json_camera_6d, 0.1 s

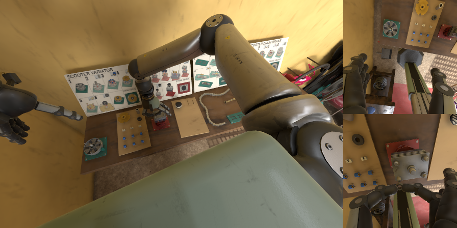R -99 9 693, 10 64 76, 97 -23 7, 7, tips 0 -14 128, 23 90 139, 0 11 131, -23 90 139. L -370 34 353, 0 55 84, 92 -33 21, 126, tips 0 76 145, 23 -74 147, 0 -74 147, -23 -74 147. Base. Head -23 57. Camera 737, 0 -54 -84
{"right": {"position": [-0.099, 0.009, 0.693], "rotation": [-0.220, -0.736, 0.641, 0.971, -0.230, 0.069], "gripper": 0.007, "thumb": [0.000, -0.014, 0.128], "index": [0.023, 0.090, 0.139], "middle": [0.000, 0.011, 0.131], "ring": [-0.023, 0.090, 0.139]}, "left": {"position": [-0.370, 0.034, 0.353], "rotation": [-0.388, -0.771, 0.504, 0.922, -0.326, 0.211], "gripper": 0.126, "thumb": [0.000, 0.076, 0.145], "index": [0.023, -0.074, 0.147], "middle": [0.000, -0.074, 0.147], "ring": [-0.023, -0.074, 0.147]}, "base": [0.000, 0.000, 0.000], "head": [-0.399, 0.992]}

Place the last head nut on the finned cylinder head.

{"right": {"position": [-0.100, 0.008, 0.695], "rotation": [-0.220, -0.736, 0.641, 0.971, -0.230, 0.069], "gripper": 0.000, "thumb": [0.000, -0.012, 0.127], "index": [0.023, 0.090, 0.139], "middle": [0.000, 0.008, 0.130], "ring": [-0.023, 0.090, 0.139]}, "left": {"position": [-0.370, 0.033, 0.353], "rotation": [-0.388, -0.771, 0.506, 0.922, -0.326, 0.211], "gripper": 0.126, "thumb": [0.000, 0.076, 0.145], "index": [0.023, -0.074, 0.147], "middle": [0.000, -0.074, 0.147], "ring": [-0.023, -0.074, 0.147]}, "base": [0.000, 0.000, 0.000], "head": [-0.398, 0.992]}
